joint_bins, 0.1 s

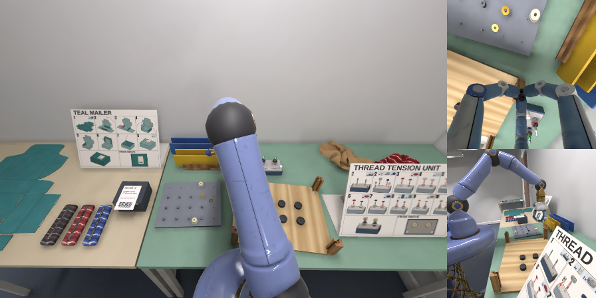R joints -8 40 -24 93 19 51 8, 554 -77 126, -1 0 -100, 86 -51 -1, 9, tips 0 -12 132, 11 6 132, -11 6 132. Torso joints 580. Base. Camera 18 125 789, 69 -22 -69, -31 -95 0

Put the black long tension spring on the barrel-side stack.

138 133 128 117 128 133 121 0 128 128 128 128 128 128 128 128 128 128 128 128 128
